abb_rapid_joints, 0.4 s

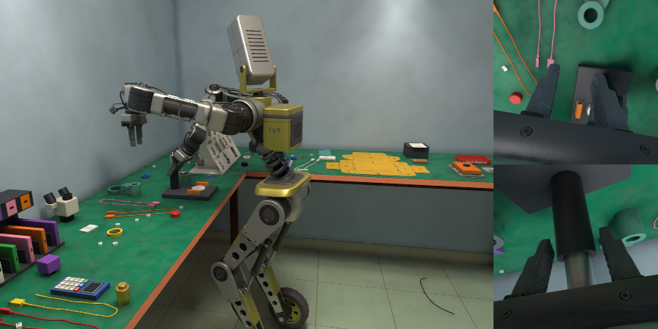R joints 102 -12 -117 102 59 -74 120, 398 111 103, 62 5 -79, -9 100 0, 50. L joints 111 44 -104 89 105 -92 -128, 486 229 244, 0 0 -100, 15 -99 0, 35. Torso joints 357. Base. Camera -582 1331 540, 44 -86 -26, -89 -45 -1
T_ROB_R: MoveAbsJ [102.4,-12.4,-117.0,101.6,58.6,-73.9,120.1], vmax, fine, tool0;
T_ROB_R: g_MoveTo 49.9;
T_ROB_L: MoveAbsJ [111.3,43.8,-103.7,89.2,105.2,-91.6,-127.6], vmax, fine, tool0;
T_ROB_L: g_MoveTo 34.7;
Set_torso [357.1];
Set_base [0.0,0.0,0.0];

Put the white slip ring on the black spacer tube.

T_ROB_R: MoveAbsJ [109.2,-9.4,-110.2,104.4,65.8,-76.5,115.7], vmax, fine, tool0;
Set_base [0.1,0.0,0.0];
